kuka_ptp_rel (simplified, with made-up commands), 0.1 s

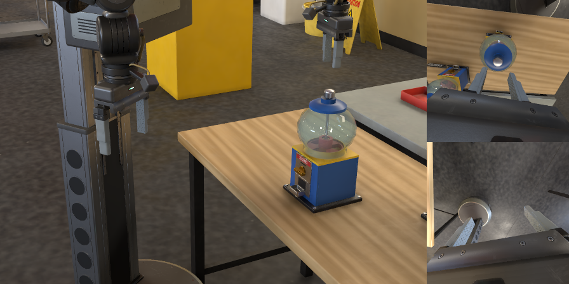R joints -30 118 17 121 -64 12 136, 384 -488 387, 0 0 -100, 0 -100 0, 110. L joints 117 14 -126 91 -61 25 -147, 570 156 402, 0 0 -100, -74 68 0, 46. Torso joints 873. Camera 1130 -1421 909, -46 79 -41, 86 50 0

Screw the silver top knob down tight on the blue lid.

L: PTP_REL {A1 0.16, A2 0.02, A3 0.04, A4 -0.01, A5 -0.10, A6 0.15, A7 -0.05}
